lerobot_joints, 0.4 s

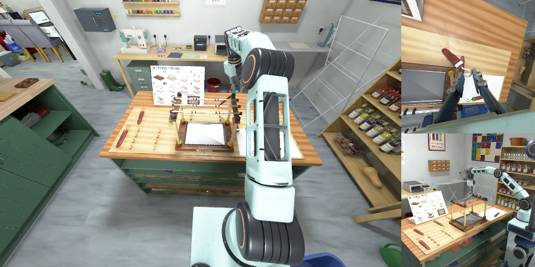R joints 3 50 11 50 -25 76 -16, 713 -53 281, 13 -26 -96, 40 -87 30, 23. Torso joints 446. Base. Camera -3 137 718, 65 2 -76, 3 -100 0
{"j1.pos": 2.7, "j2.pos": 49.7, "j3.pos": 10.7, "j4.pos": 49.5, "j5.pos": -24.8, "j6.pos": 75.6, "j7.pos": -16.2, "grip.pos": 17, "t1.pos": 445.6, "forward.pos": 0.0, "left.pos": 0.0, "turn_left.pos": 0.0}

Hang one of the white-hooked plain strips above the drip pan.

{"j1.pos": -6.7, "j2.pos": 41.1, "j3.pos": 12.8, "j4.pos": 61.6, "j5.pos": -33.4, "j6.pos": 72.4, "j7.pos": -29.9, "grip.pos": 11, "t1.pos": 445.6, "forward.pos": 0.0, "left.pos": 0.1, "turn_left.pos": 0.0}
